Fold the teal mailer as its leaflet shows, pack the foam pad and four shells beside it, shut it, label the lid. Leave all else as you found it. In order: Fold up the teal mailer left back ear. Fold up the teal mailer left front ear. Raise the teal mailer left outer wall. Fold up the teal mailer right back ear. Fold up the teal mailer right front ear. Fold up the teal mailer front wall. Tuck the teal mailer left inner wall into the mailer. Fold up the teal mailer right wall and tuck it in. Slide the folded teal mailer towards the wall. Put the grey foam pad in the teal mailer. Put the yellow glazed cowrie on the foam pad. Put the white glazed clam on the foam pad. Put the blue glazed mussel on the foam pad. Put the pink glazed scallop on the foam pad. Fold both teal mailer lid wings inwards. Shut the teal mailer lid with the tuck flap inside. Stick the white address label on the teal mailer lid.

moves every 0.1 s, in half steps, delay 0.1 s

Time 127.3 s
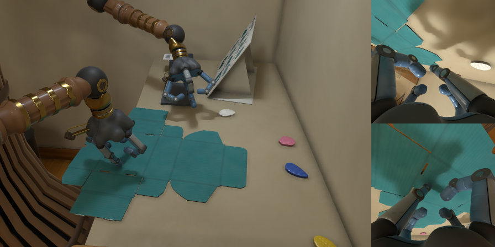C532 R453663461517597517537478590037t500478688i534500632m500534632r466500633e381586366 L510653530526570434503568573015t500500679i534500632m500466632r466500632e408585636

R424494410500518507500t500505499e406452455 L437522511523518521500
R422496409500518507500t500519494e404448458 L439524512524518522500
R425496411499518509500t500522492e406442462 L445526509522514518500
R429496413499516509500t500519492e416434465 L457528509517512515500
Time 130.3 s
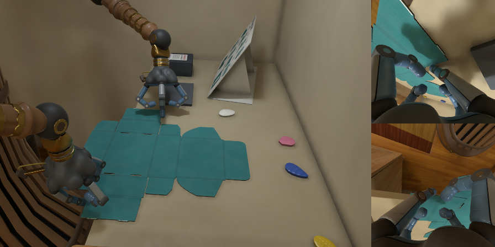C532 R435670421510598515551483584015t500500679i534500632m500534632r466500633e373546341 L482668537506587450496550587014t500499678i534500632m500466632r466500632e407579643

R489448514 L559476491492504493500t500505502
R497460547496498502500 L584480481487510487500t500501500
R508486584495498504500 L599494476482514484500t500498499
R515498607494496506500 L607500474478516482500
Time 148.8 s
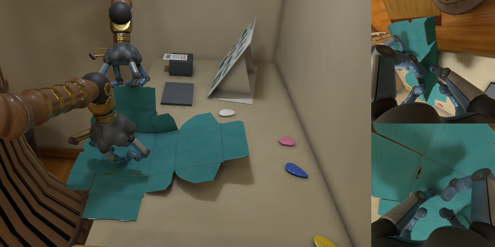C532 R457667462517597518535477591012t500502677i534500632m500534632r466500632e403567359 L449640521509588453439543567015t500500679i534500632m500465632r466500632e425547652

Rt500477510 L429524520526460483500
Rt500476511 L416518496529460483500e477612442
Rt500477511 L424508463527470486500m503502501e526604406
Rt500478510 L443498433522482490500e542610376
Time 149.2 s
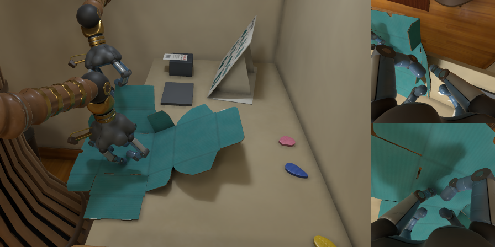C532 R456667462517597518535477591014t500501677i534500632m500534632r466500632e404567359 L436645530532591472427542553016t500500679i534500632m499465632r466500632e407568651

Rt500480509 L456498415522492495500e537614357
Rt500481509 L476504401522510502500
L496512395524528510500m499500500
R501518498498500499500 L518522401522544518500
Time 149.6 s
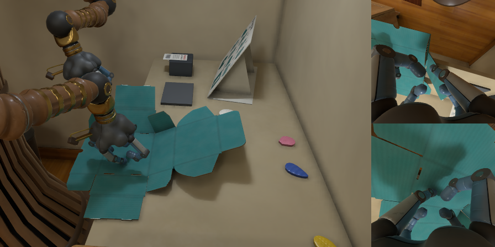C532 R456667462516597518535477591013t500502677i534500632m500534632r466500632e404567359 L428645513537592488426537556015t500500679i534500632m501466632r466500632e415590624

Rt500482509 L535526411520554521500
R503502499t500483509 L536526433514544520500
R503480499t500484509 L526524464504526516500
R510474464502494497500t500487507 L520524486499516513500
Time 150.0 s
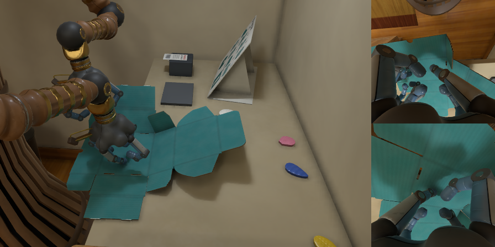C532 R456667462517597519535477591014t500500678i534500632m500534632r466500632e404567359 L433651494519598493446516583015t500500679i534500632m500466632r466500632e427594602

R520484416509484494500t500492503 L516526493498512511500
R531492383515478490500t500505498 L515526490500512512500
R538496376518476490500t500510496 L517526491500512512500
R544498396515480490500t500512494 L516524493499510509500
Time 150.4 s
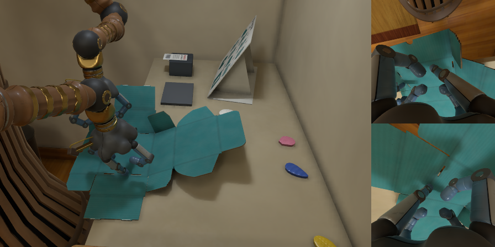C532 R461663447518595525525470592027t500487685i534500632m500534632r466500632e398552349 L437657491509599493454510588015t500500679i534500632m500466632r466500632e429592600

R550500432514484492500t500508496e527426486 L511518497500506507500
R552502457513486494500e542446500 L510514499500506507500
R553504459512488496500e530474504 L510512499500506504500
R566512468510488495500e501534510 L505516499501504503500
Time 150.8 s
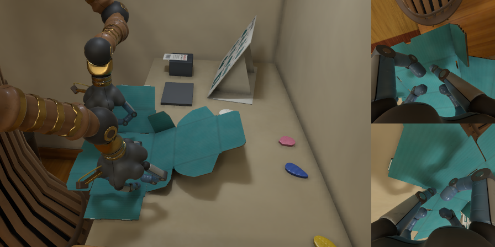C532 R472663430519590538510459591015t500499679i534500632m500534632r466500632e402535344 L440662489501600493459507591015t500500679i534500632m500466632r466500632e431591598

R587522480510490495500e503574523 L501520498
R573520491508492498500 L501524498
R536508498 L503524502
R507500511 L501518503
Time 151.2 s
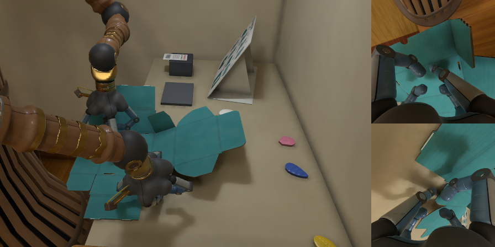C532 R488667425518587547502452588015t500499679i534500632m500534632r466500632e404544348 L441666489500600494461506592015t500500679i534500632m500466632r466500632e431592597

R496498526 L498510503t500501500
R496500537
R498500538 L499502502
R498498531 L500488500t500503501
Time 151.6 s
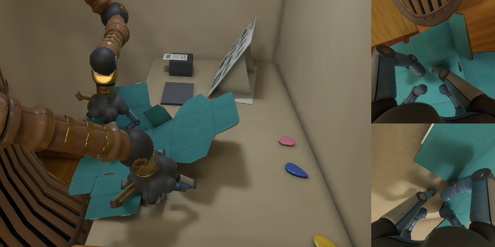C532 R489667430518587547502452588015t500500679i534500632m500534631r466500632e407545349 L441668489500600493461506592013t500498678i534500632m500466632r466500632e431592597

L500462500
L509456508495504492500t500502501
L528476519491512480500
L542496528487518471500t500499500
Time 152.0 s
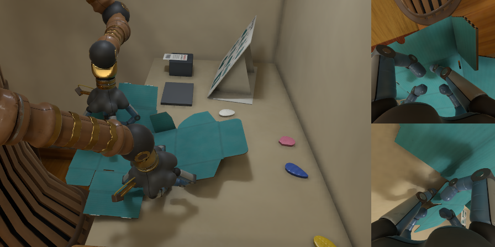C532 R489667433518587547502452588014t500500679i534500632m500534632r466500632e408545350 L443662489502600492462508592016t500501679i534500632m500466632r466500632e432591599

L546502528485520467500
L536510522487516476500
L514522511
R499500502 L501530503499500497500e498502499
